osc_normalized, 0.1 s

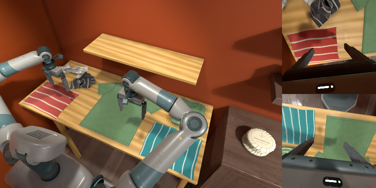R 512 -93 174, 0 0 -100, 0 100 0, 128. L 515 465 140, 0 0 -100, 0 -100 0, 128. Base. Camera -5 -382 983, 61 28 -74, 43 -90 2

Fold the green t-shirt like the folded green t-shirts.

[0.000, 0.000, 0.000, 0.000, 0.000, 0.000, -1.00, 0.000, 0.000, 0.000, 0.000, 0.000, 0.000, -1.00, -0.106, 0.024, 0.009]
